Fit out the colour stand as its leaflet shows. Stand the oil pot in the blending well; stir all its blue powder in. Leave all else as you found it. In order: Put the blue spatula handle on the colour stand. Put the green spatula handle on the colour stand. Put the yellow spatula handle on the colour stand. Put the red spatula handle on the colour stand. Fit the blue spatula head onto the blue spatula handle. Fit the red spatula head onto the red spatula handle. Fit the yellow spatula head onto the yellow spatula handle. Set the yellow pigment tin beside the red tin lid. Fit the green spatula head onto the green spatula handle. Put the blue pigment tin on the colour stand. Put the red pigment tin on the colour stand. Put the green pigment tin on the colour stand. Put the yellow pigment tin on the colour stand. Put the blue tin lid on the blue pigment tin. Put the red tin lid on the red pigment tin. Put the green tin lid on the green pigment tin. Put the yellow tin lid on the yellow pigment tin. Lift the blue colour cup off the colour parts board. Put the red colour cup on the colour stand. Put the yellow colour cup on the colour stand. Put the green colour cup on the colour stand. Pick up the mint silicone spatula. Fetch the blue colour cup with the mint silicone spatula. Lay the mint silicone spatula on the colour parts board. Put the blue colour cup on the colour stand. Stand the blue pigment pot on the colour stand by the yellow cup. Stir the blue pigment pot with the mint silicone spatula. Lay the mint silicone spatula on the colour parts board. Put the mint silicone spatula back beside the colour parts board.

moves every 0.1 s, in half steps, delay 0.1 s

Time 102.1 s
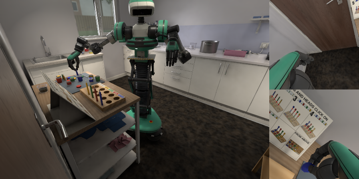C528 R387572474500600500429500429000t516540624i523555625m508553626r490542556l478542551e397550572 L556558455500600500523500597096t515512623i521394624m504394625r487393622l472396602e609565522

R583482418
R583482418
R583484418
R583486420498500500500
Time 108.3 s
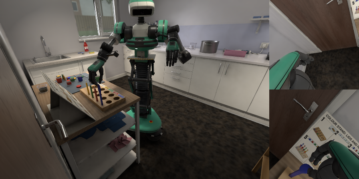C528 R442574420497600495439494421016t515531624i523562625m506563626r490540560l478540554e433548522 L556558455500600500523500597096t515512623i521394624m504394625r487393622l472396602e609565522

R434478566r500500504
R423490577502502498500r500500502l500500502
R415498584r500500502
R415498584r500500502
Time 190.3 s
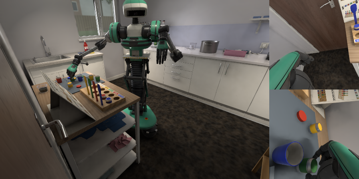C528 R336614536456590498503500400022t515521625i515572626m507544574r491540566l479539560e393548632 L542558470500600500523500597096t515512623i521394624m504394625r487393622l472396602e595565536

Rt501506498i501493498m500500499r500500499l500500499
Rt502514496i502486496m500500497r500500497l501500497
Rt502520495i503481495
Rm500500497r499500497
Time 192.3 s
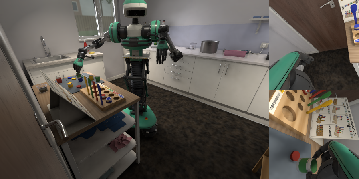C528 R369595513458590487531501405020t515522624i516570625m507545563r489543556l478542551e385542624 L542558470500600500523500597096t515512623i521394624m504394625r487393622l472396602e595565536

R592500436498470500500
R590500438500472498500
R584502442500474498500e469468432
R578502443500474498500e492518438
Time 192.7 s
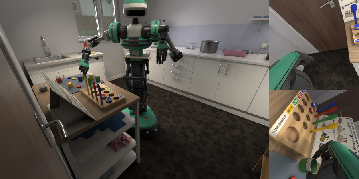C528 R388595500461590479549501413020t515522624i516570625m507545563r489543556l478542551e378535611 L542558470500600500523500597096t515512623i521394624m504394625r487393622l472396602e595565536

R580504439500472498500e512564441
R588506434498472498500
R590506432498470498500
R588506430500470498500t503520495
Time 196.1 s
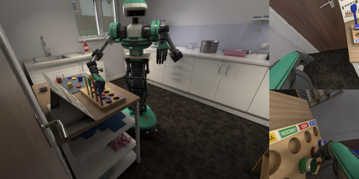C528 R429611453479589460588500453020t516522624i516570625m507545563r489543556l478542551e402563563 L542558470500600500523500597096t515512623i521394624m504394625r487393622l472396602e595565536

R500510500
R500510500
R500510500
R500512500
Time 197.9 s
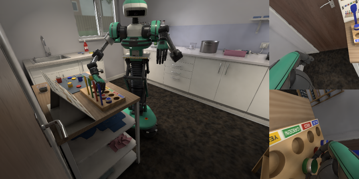C528 R430611454479589460588500453024t515520624i516573625m507545563r489543556l478542551e402563565 L542558470500600500523500597096t515512623i521394624m504394625r487393622l472396602e595565536

R478458568504504498500t500493500i499507500m500499505r500500503l500499504
R447468580506506496500m500499506r500499504l500499503
R419476575506506496500t500495500i499505500m500500507r500498507l501498506
R400484565508508495500m500500506r500499504l501499503
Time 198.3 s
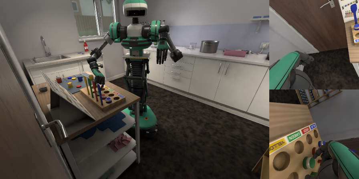C528 R423603467479591464587500450033t515514624i515579625m507544568r490542559l478541554e392559577 L542558470500600500523500597096t515512623i521394624m504394625r487393622l472396602e595565536

R396490557508508495500m500500505r500500504
R391492551508508493500r500500502l500500502
R389494549508506495500m500500502r500500502
R389494549508506495500r500500502
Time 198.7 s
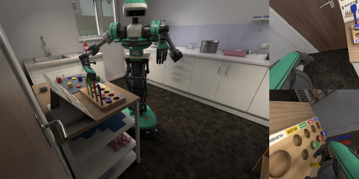C528 R402602478481593469584500446034t515513624i515580625m507544573r490541564l478539557e384552588 L542558470500600500523500597096t515512623i521394624m504394625r487393622l472396602e595565536

R389496547506508496500l501500502
R389496547506508496500
R389496545508508495500r500499501
R391498545508508495500
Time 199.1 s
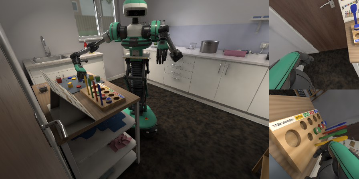C528 R379601488482595474581499442034t515512624i515580625m507544574r490541565l479539559e381546594 L542558470500600500523500597096t515512623i521394624m504394625r487393622l472396602e595565536

R391500545508508495500
R395502545506506496500
R403502542506506498500
R426506533504506498500
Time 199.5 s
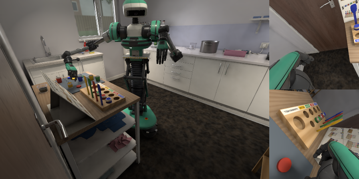C528 R357602497484596479578499438034t515512624i515580625m507544574r490540566l479539560e380544593 L542558470500600500523500597096t515512623i521394624m504394625r487393622l472396602e595565536

R449508521504504500500
R473508510
R486504505
R492502503
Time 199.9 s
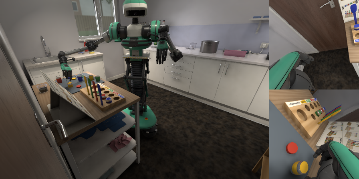C528 R348603501485597481577500436034t515512624i515580625m507544574r490540566l479539560e380545591 L542558470500600500523500597096t515512623i521394624m504394625r487393622l472396602e595565536

hold
hold
hold
hold
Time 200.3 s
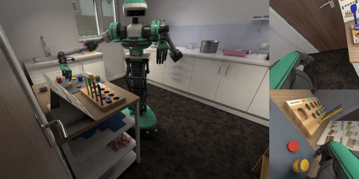C528 R347603501484597481577500436034t515512624i515580625m507544574r490540566l479539560e380545590 L542558470500600500523500597096t515512623i521394624m504394625r487393622l472396602e595565536

R504512498
R508526495
R508536495
R504536498
R500532500
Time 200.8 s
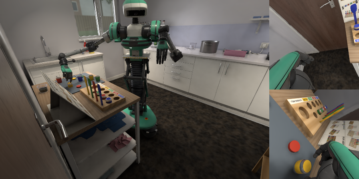C528 R348609501484597481577500436034t515512624i515580625m507544574r490540566l479539560e382547589 L542558470500600500523500597096t515512623i521394624m504394625r487393622l472396602e595565536

R500526500500502500500t500503500i500497500
R500516500t500509500i500492500
R500508500t500512500i500488500
Rt500511500i500488500
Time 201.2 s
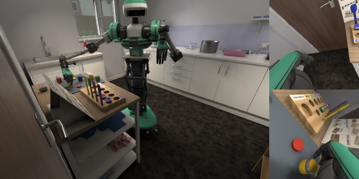C528 R348613501484597482576500435027t515517624i515575626m507544574r490540566l479539560e383549588 L542558470500600500523500597096t515512623i521394624m504394625r487393622l472396602e595565536

Rt500509500i500498500
Rt500505499i501493498m500500499r500500499l500500499
Rt501513497i502485496m500500497r500500497l500500497
R500502500t502518494i503477493
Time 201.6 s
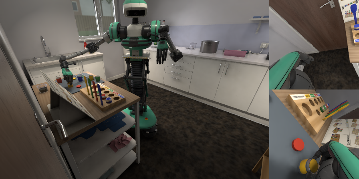C528 R348613501484597482576500435021t515522625i515572626m507544573r490540565l479539559e383549588 L542558470500600500523500597096t515512623i521394624m504394625r487393622l472396602e595565536

Rt502519495i503479494m500500497r500500497
Rt502521495i503477494m500500497r500500497l501501498
Rt502521495i503478494m500500497l501501498
Rm500500497r500500497l501501498
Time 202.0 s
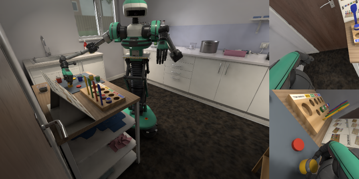C528 R348613500484597482576500435020t515522624i515570625m507544569r490540562l479540556e383549588 L542558470500600500523500597096t515512623i521394624m504394625r487393622l472396602e595565536

R502490500500498500500m500500497r500501497l500500498
R506470500
R524454492500496500500m500500497r500501497l500500498
R551444483500494500500e486476525
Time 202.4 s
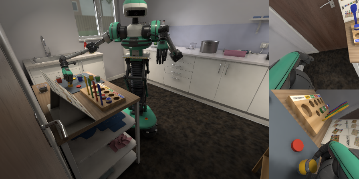C528 R349610500484597481577500436019t515523624i515569625m507544566r490541559l478540554e381547590 L542558470500600500523500597096t515512623i521394624m504394625r487393622l472396602e595565536

R581448475500492500500
R598458469500492498500m500501498r500501499l500501499
R608470465500492498500
R610480465500492498500
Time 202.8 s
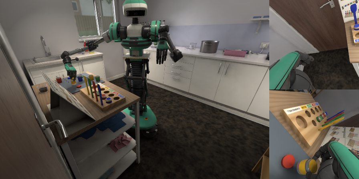C528 R366600495485597481580500440019t515523624i515569625m507545564r490542557l478541552e380544593 L542558470500600500523500597096t515512623i521394624m504394625r487393622l472396602e595565536

R610486465500492500500r500501499l500501499
R610492465500492500500
R612494463500492500500
R612496461500492498500
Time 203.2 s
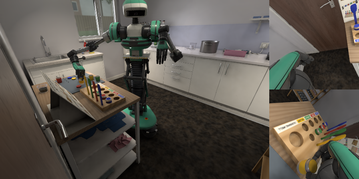C528 R388598488486597480583501445019t515523624i515569625m507545563r490543556l478542551e382548590 L542558470500600500523500597096t515512623i521394624m504394625r487393622l472396602e595565536

R609498457500492498500
R605502453498492498500
R597508446498492500500
R580516437500492500500
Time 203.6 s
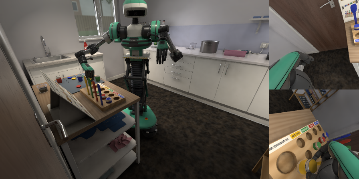C528 R410598479488597479586500449019t516523624i515569625m507545563r490543556l478542551e387554580 L542558470500600500523500597096t515512623i521394624m504394625r487393622l472396602e595565536

R552520438500494500500
R517520451500496500500
R494516470498498500500
R489510483
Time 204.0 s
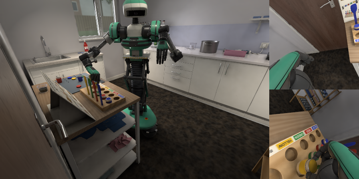C528 R419602468488597480588501453019t516523624i515569625m507545563r490543556l478542551e394557569 L542558470500600500523500597096t515512623i521394624m504394625r487393622l472396602e595565536

R493504492
hold
R500500498
hold
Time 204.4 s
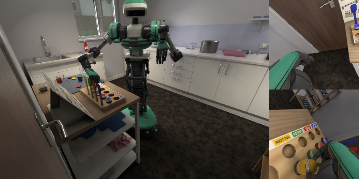C528 R418603466489597479588500453019t516523624i515569625m507545563r490543556l478542551e394558568 L542558470500600500523500597096t515512623i521394624m504394625r487393622l472396602e595565536

hold
hold
hold
R498502502500500498500
R498506500500500496500
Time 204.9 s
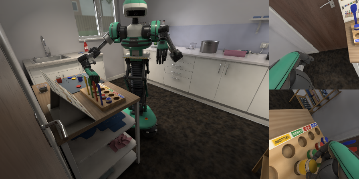C528 R418603466489597479588500453019t516523624i515569625m507545563r490543556l478542551e394558568 L542558470500600500523500597096t515512623i521394624m504394625r487393622l472396602e595565536

R498510500
R500512500
R500512500
R500512500
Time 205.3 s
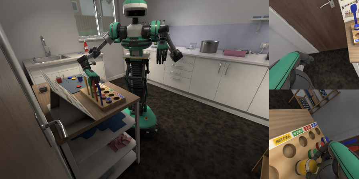C528 R417605466490597479588498453019t516523624i515569625m507545563r490543556l478542551e395558568 L542558470500600500523500597096t515512623i521394624m504394625r487393622l472396602e595565536

R500510500
R500510502
R500510500
R500512500
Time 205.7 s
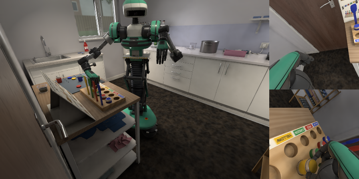C528 R417608466490597479588499453019t516523624i515569625m507545563r490543556l478542551e395559568 L542558470500600500523500597096t515512623i521394624m504394625r487393622l472396602e595565536

R500512500
R500512500
R500512500
R500512502
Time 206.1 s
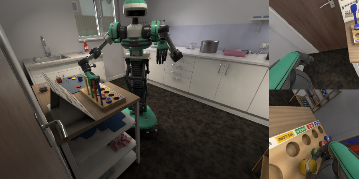C528 R417610466490597478588498453019t516523624i515569625m507545563r490543556l478542551e396560568 L542558470500600500523500597096t515512623i521394624m504394625r487393622l472396602e595565536

R500510502
R500510500
R500512500
R500512500
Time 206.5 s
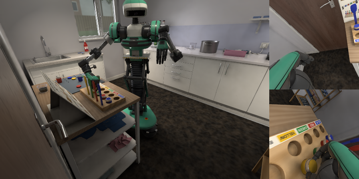C528 R417612466490597478588498453019t515523624i515569625m507545563r490543556l478542551e397560568 L542558470500600500523500597096t515512623i521394624m504394625r487393622l472396602e595565536

R500498500
hold
hold
hold
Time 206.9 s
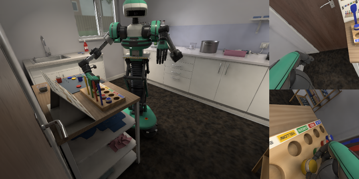C528 R417612466490597479588499453019t515523624i515569625m507545563r490543556l478542551e397560568 L542558470500600500523500597096t515512623i521394624m504394625r487393622l472396602e595565536

hold
R500500500
Rt501512497i502489497
R500502498t500501500i500499500
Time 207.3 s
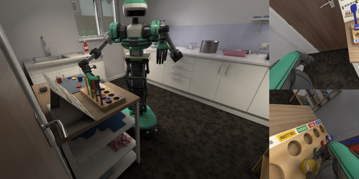C528 R417612466490597478588498453020t516522624i516569625m507545563r490543556l478542551e397560568 L542558470500600500523500597096t515512623i521394624m504394625r487393622l472396602e595565536

R500504500t500499500i500501500
Rt500499500i500502500
Rt500498500i500502500
R498502500t500498500i500502500
R500492502t500494500i500506500m500499504r500498502l500499501
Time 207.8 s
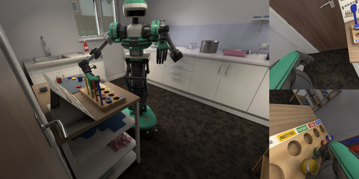C528 R417613466490597478588499453024t515520624i515572625m507545563r490543556l478542551e397560568 L542558470500600500523500597096t515512623i521394624m504394625r487393622l472396602e595565536

R506472506i500507500m500498507r500498506l501498505
R505454522t500496500m500498507l500499503
R501448548t500495500i500506500m499500506l501498505
R478456562500506500500m499501504r500500502l501499504
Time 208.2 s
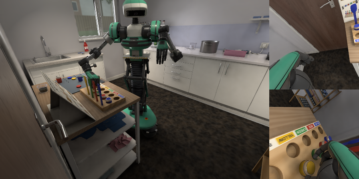C528 R418607469490597478588499453031t515515624i515579625m507543570r490540561l478541554e393559573 L542558470500600500523500597096t515512623i521394624m504394625r487393622l472396602e595565536

R437472554500516502500t500497500m500501504r500500502
R402484538498526504500r500500502l500499502
R388492527498530504500r500500502l500500502
R388496527498528504500r500500502
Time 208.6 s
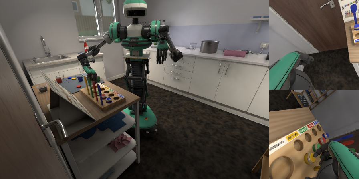C528 R404601479485597479582500442037t515511624i515582625m506544574r490540564l479539558e386554585 L542558470500600500523500597096t515512623i521394624m504394625r487393622l472396602e595565536

R388498533498528506500r500500502
R391498543498528506500
R395498551498530506500
R398496557498530506500
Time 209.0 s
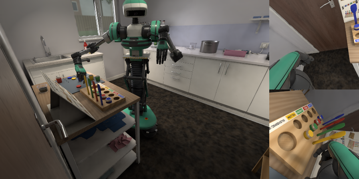C528 R381601486478596481568501427037t515511624i515582625m507544574r490540566l479539560e381547595 L542558470500600500523500597096t515512623i521394624m504394625r487393622l472396602e595565536

R400496561498528506500
R402498565498528504500
R406500566498528504500
R410498568498528506500e491444549
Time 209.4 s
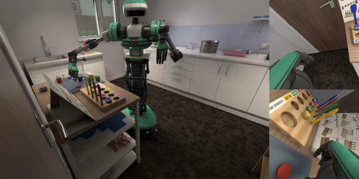C528 R360601498472595485552502415037t515511624i515582625m507544574r490540566l479539560e377536606 L542558470500600500523500597096t515512623i521394624m504394625r487393622l472396602e595565536

R414496568498528506500e503478548
R417498574498528506500
R415502580498530504500
R417500586498530506500
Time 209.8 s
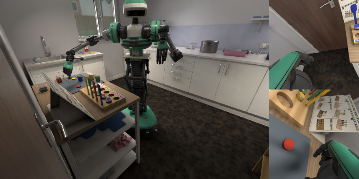C528 R342600513466593489534502406037t515511624i515582625m507544574r490540566l479539560e380536616 L542558470500600500523500597096t515512623i521394624m504394625r487393622l472396602e595565536

R422500591500530506500
R430502597500530506500
R438502600500530504500e533520550
R447504606500530504500e535518552
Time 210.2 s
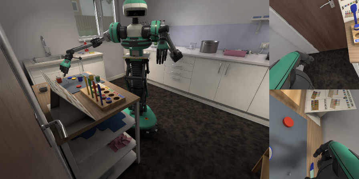C528 R326600531461592496514501401037t515511624i515582625m507544574r490540566l479539560e386541626 L542558470500600500523500597096t515512623i521394624m504394625r487393622l472396602e595565536

R455508609500530506500e542518553
R465522605500528506500
R470540592498526504500
R479554572498524504500
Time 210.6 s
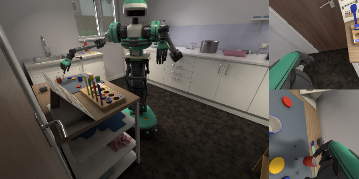C528 R317602553458591503494500400037t515511624i515582625m507544574r490540566l479539560e394545635 L542558470500600500523500597096t515512623i521394624m504394625r487393622l472396602e595565536

R489554541500516502500
R495540516502508502500
R498524504
R500514502500502500500
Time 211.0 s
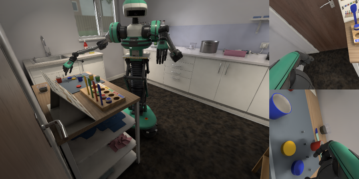C528 R315611561457590507484500401037t515511624i515582625m507544574r490540566l479539560e397548636 L542558470500600500523500597096t515512623i521394624m504394625r487393622l472396602e595565536

R500506500
hold
hold
hold
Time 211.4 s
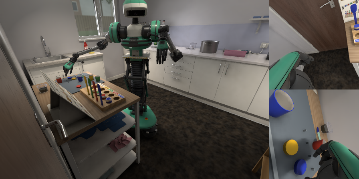C528 R315613561457590507483500401037t515511624i515582625m507544574r490540566l479539560e397549636 L542558470500600500523500597096t515512623i521394624m504394625r487393622l472396602e595565536

hold
R502512504500500502500
R503526508500502502500
R501536508
R498534504
R500530502
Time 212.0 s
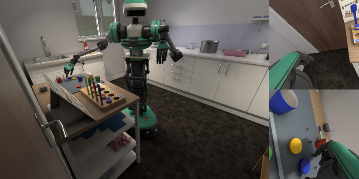C528 R315618562457590508482500402037t515511624i515582625m507544574r490540566l479539560e397551635 L542558470500600500523500597096t515512623i521394624m504394625r487393622l472396602e595565536

R500522502t500503500i500497500
R500514500t500508500i500492500
R500508500t500512500i500488500
Rt500511500i500488500
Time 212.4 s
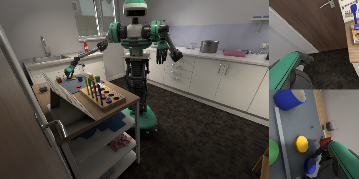C528 R315622562456590507483500402032t514514624i515579625m507544574r490540566l479539560e397552634 L542558470500600500523500597096t515512623i521394624m504394625r487393622l472396602e595565536

Rt501511500i500490500
Rt501499500i500498500
Rt502506499i502491498m500500499r500500499l500500499
Rt502514497i502484496m500500497r500500497l500500497
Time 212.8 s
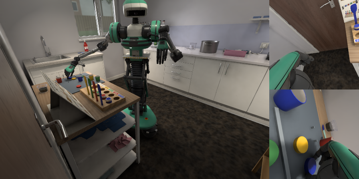C528 R315622562456590507483499402025t514519625i515574626m507544574r490540566l479539560e397552634 L542558470500600500523500597096t515512623i521394624m504394625r487393622l472396602e595565536

Rt502520495i503479494l501500497
Ri502481495m500500497r500500497
Rt503521495i503480495m500500497r500500497l501501498
Rm500500497l501500498
